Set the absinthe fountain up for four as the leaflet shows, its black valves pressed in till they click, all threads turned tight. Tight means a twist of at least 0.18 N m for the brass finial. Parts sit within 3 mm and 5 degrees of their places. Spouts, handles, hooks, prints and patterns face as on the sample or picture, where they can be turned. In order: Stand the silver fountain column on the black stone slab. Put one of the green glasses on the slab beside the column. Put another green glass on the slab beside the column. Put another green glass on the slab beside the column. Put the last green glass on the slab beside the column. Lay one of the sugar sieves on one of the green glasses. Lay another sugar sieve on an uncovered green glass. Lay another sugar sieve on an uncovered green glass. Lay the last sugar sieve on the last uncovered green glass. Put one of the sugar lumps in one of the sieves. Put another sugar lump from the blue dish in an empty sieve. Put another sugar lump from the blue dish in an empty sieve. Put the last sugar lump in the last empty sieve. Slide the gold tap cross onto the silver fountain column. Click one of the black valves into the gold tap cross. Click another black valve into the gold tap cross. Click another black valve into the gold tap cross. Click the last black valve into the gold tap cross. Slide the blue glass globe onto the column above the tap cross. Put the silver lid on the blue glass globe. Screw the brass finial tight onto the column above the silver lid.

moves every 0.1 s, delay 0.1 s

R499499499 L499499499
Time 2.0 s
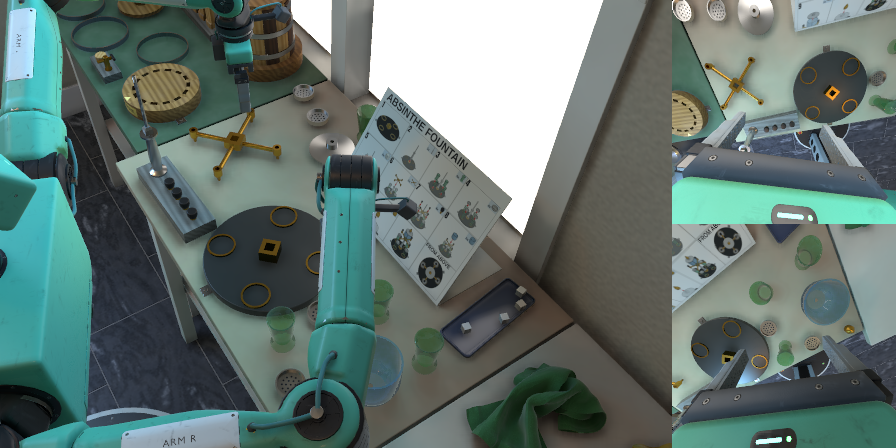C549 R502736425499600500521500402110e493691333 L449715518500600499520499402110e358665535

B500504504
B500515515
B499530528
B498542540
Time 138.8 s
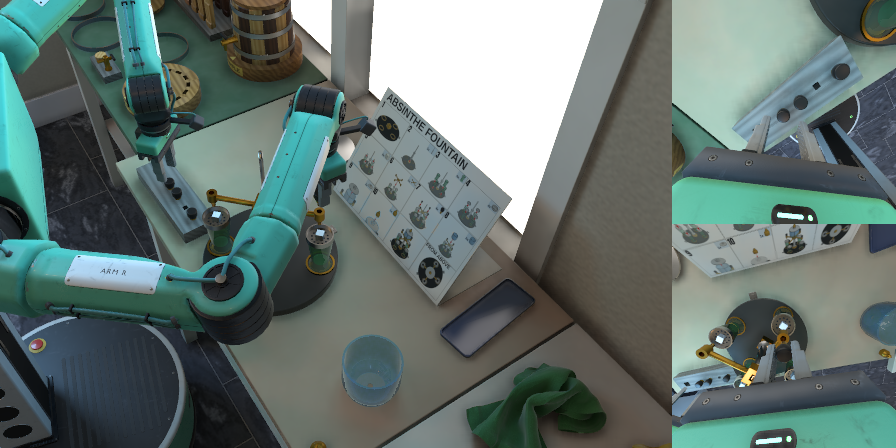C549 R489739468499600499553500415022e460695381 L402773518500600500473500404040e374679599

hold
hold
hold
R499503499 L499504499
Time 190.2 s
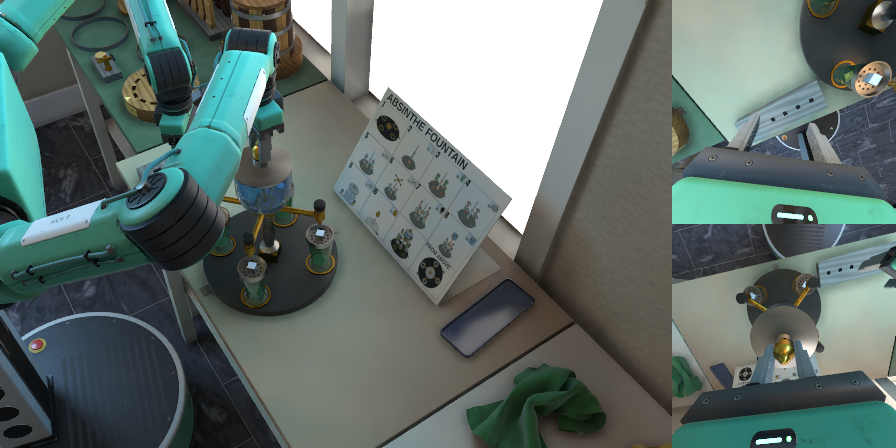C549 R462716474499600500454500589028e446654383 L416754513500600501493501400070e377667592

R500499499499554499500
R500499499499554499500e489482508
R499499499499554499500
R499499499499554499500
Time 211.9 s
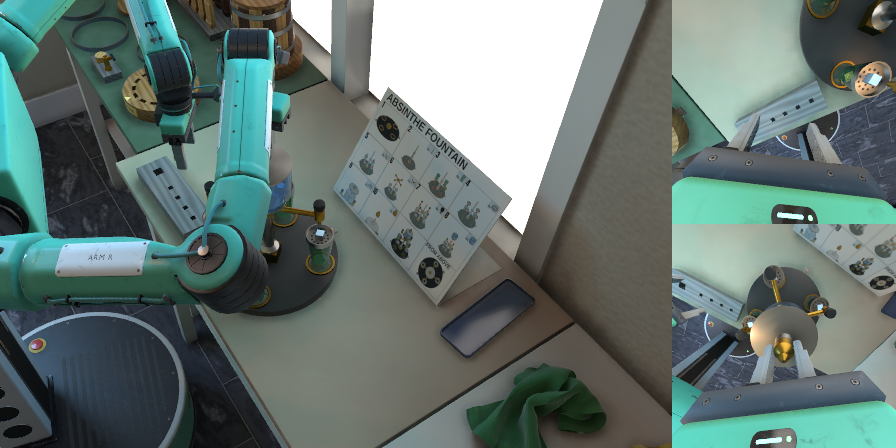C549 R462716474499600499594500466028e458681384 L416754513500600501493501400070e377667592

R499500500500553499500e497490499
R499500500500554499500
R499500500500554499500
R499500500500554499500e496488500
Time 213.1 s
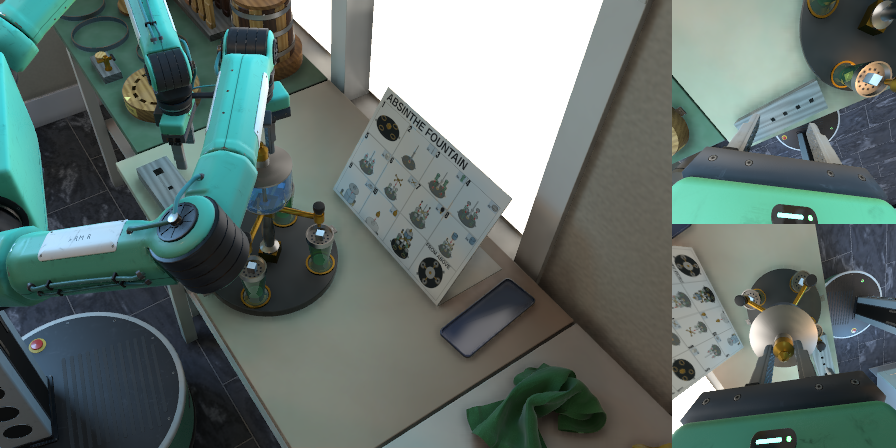C549 R462716475500600499406499465029e453667383 L416754513500600501493501400070e377667592

R499499499500555500500e494486501
R499499499500556499500
R499499499500556499500
R499499500500555499500e493486502
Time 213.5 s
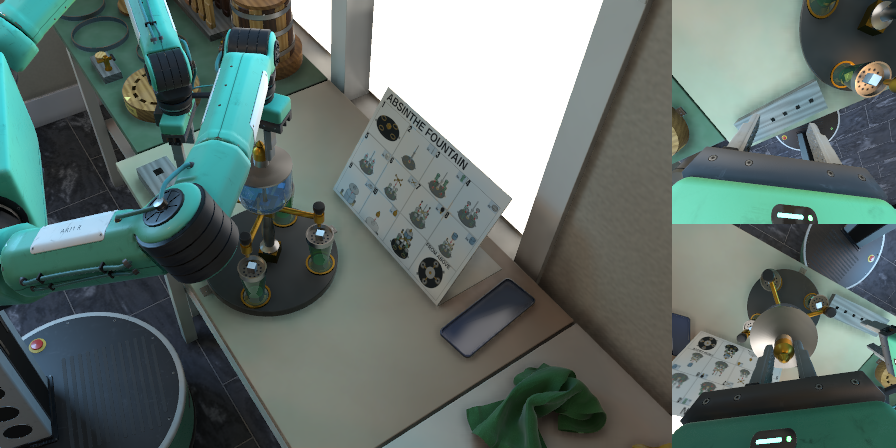C549 R462716474499600499407499536029e450661383 L416754513500600501493501400070e377667592

R499499499500556499500
R499499499500556499500
R499499499500556499500e490484505
R499499499499556499500
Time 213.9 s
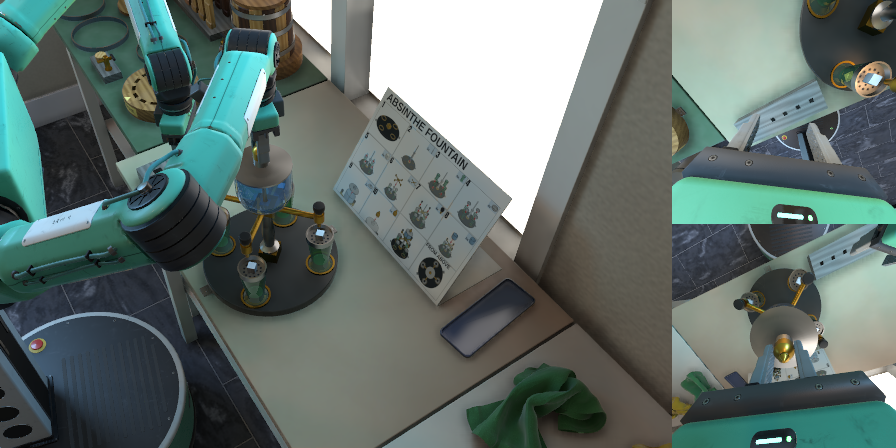C549 R462716474499600500472500596029e447655383 L416754513500600501493501400070e377667592

R499499499500556499500
R500499499500556499500
R499499499499555500500e488481509
R499499499500555500500
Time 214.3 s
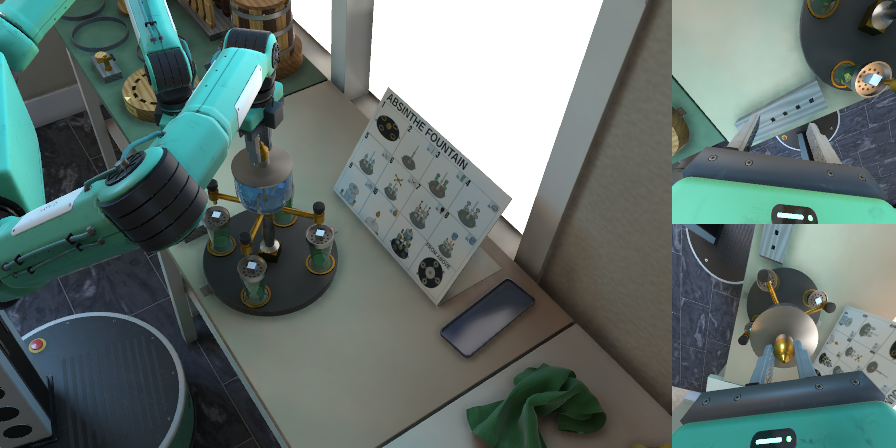C549 R462716474499600499552501586029e442648384 L416754513500600501493501400070e377667592

R499498499500556499500
R498498499500556500500
R498499499500555500500
R499499499500543499500
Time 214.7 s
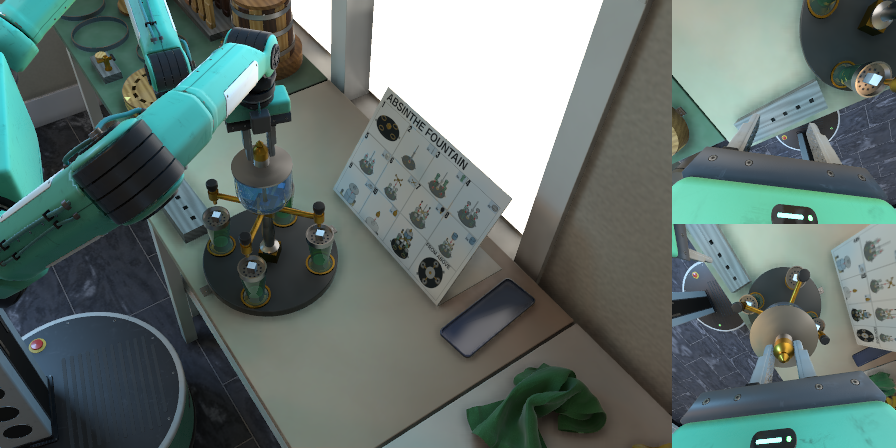C549 R462716474499600499598501520029e436640387 L416754513500600501493501400070e377667592

R499498499500522500500
hold
hold
hold
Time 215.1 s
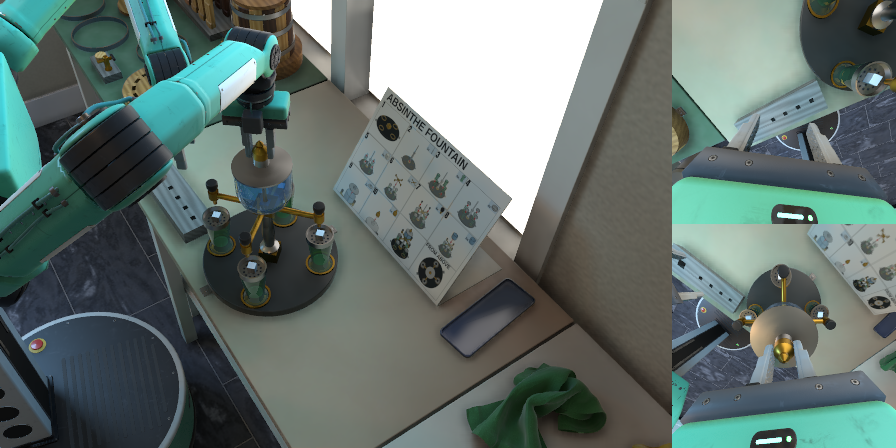C549 R462716474499600499600501493028e433636389 L416754513500600501493501400070e377667592

R499499499500501500516
hold
hold
R499499499
R499499499500492500500e501501502
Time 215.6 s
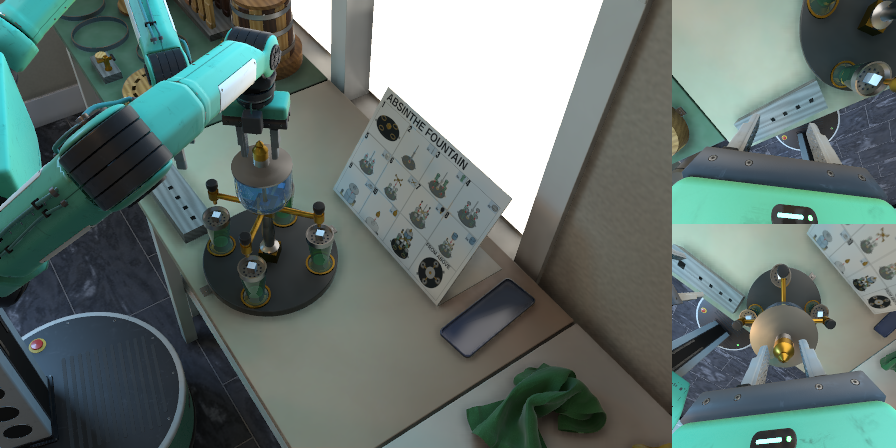C549 R462716474499600499600501492044e433636389 L416754513500600501493501400070e377667592

R499499500500478500500
R499499500500467500500
R499499499500464500500
R499499499500464500500
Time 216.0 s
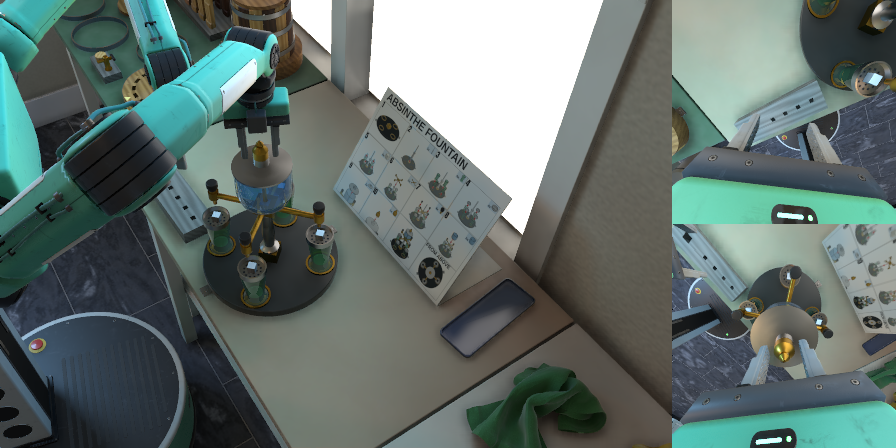C549 R462716474499600499598501521044e435638388 L416754513500600501493501400070e377667592

R499499500500464500500
R499498500500472500500
R499499500500487500500
hold
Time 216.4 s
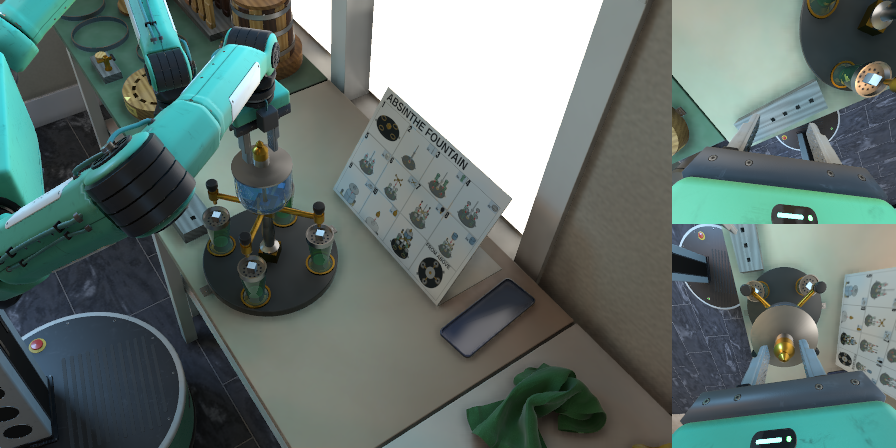C549 R462716474499600499575501566044e439644386 L416754513500600501493501400070e377667592

hold
R499499499
R499499499500500500476
hold
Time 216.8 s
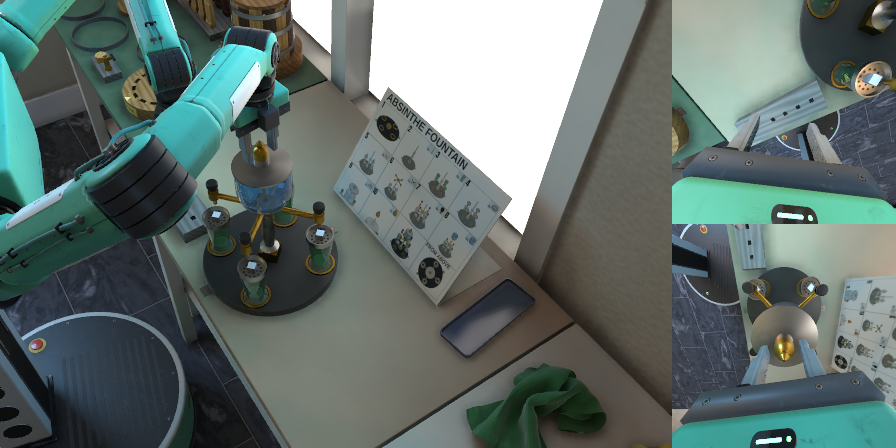C549 R462716474499600499574501568044e439644386 L416754513500600501493501400070e377667592

hold
hold
R499499499500509500500
R498500499500523500500
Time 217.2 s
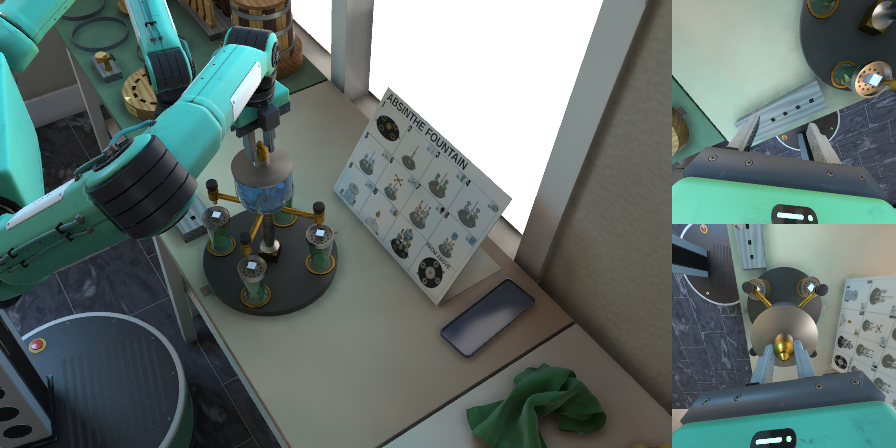C549 R462716474499600499574501567028e439644386 L416754513500600501493501400070e377667592

R498500499500533499500
R498500500500537499500e490486509
R498500499500538500500
R499500499500538500500
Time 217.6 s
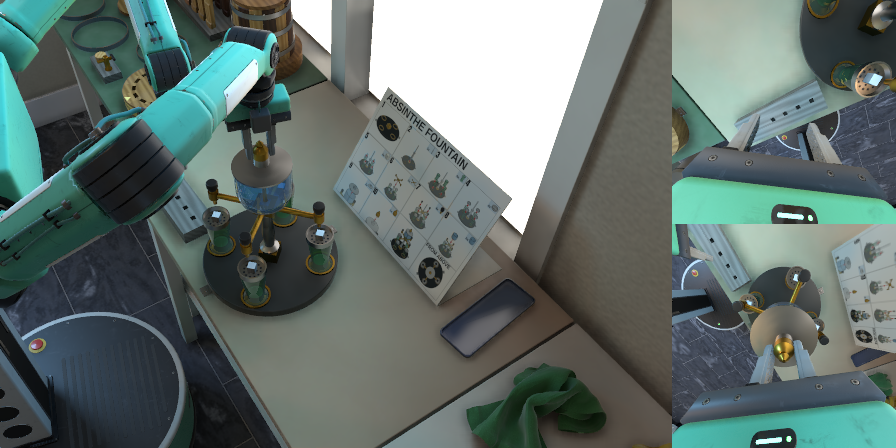C549 R462716474500600499597501525029e436640387 L416754513500600501493501400070e377667592

R499500499500529500500
R499500500500515500500
R499500499500503500500
R499500499500496500500
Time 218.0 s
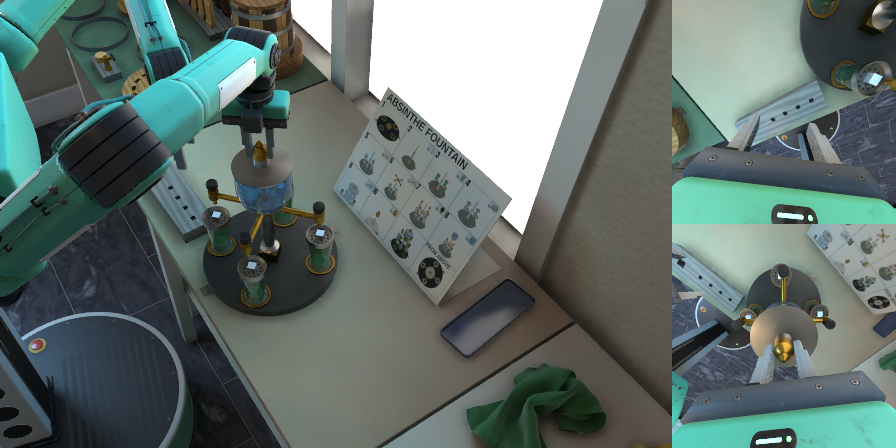C549 R462716474499600499600501493028e432636390 L416754513500600501493501400070e377667592

R499500499500494500500
hold
hold
R499500499500498500490
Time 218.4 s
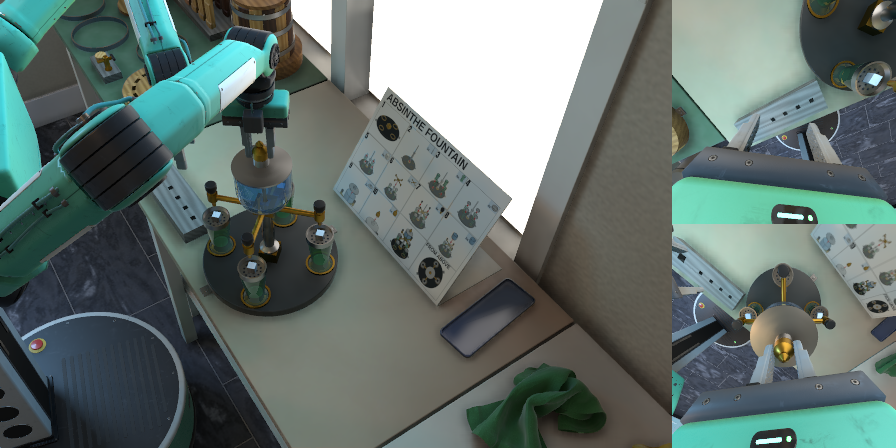C549 R462716474499600499600501497028e433636389 L416754513500600501493501400070e377667592

hold
hold
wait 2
R499500500500499500540 L499499499500500500520
R499500500500499500540
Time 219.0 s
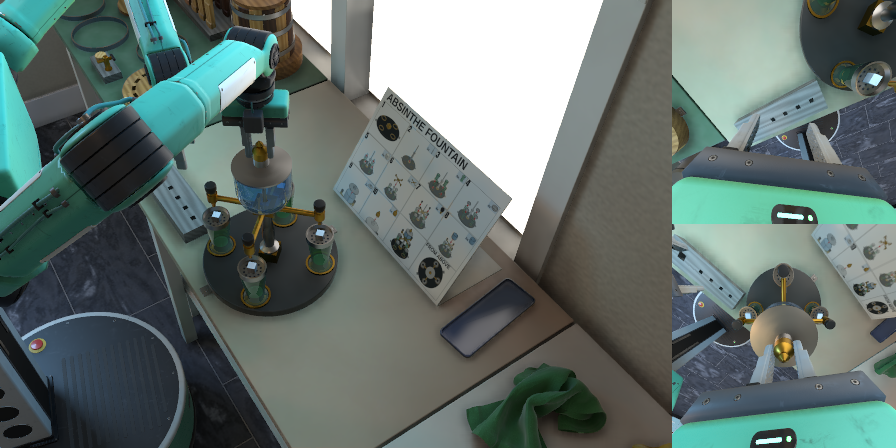C549 R462716474499600499600501499028e433636389 L416754513500600501493501400070e377667592

R499499499501499500540
R499499499501500500532
hold
hold
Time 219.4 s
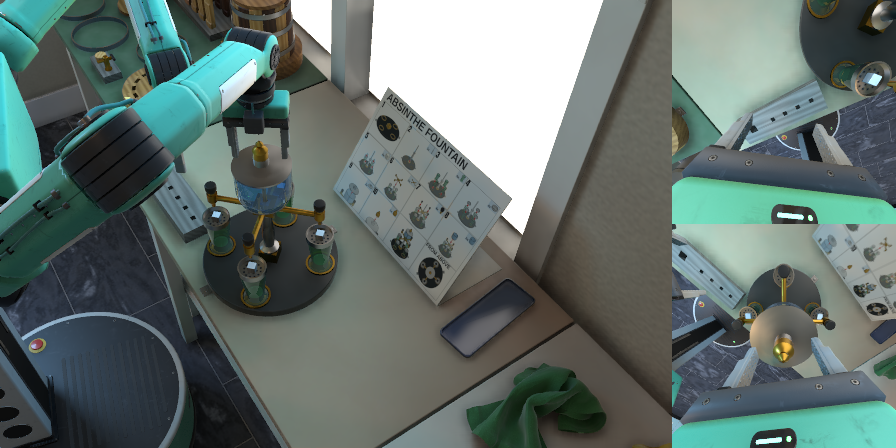C549 R462716474499600500600501499089e433636389 L416754513500600501493501400090e377667592

R499494500
R499484500
R498474499500499499500
R497467499500497500500
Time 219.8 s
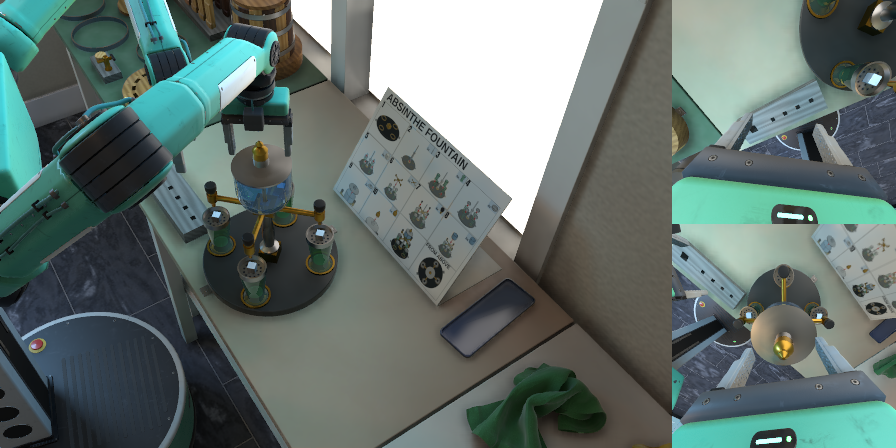C549 R462713474499600499600501499090e432636388 L416754513500600501493501400090e377667592

R487467496500494500500
R470470492500489500500
R456476488500486500500
R449482485500485500500e482491480
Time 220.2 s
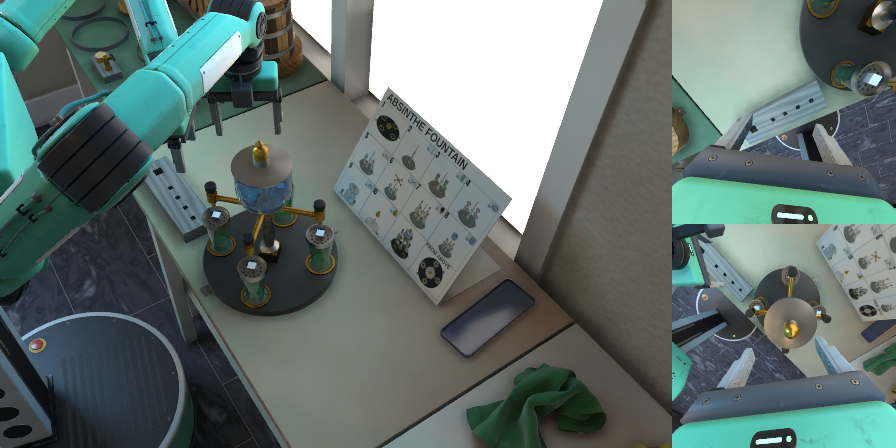C549 R458701473500600499600501506090e427632384 L416754513500600501493501400090e377667592

R447489485500485500500
R446494485500485500500
R446499485500485501500
R446504485500485501500
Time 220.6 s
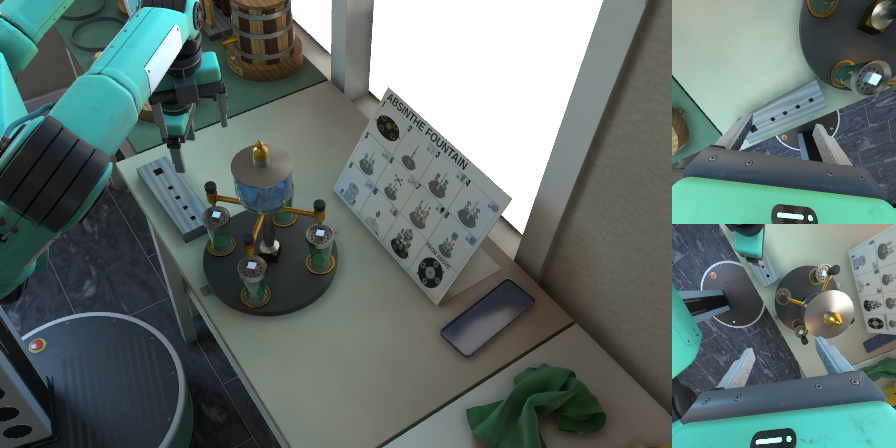C549 R436694467500600500596500529090e420629374 L416754513500600501493501400090e377667592

R447509486500486501500
R449512487500487501500
R460515489500490501500
R477518494500495501500e498499500
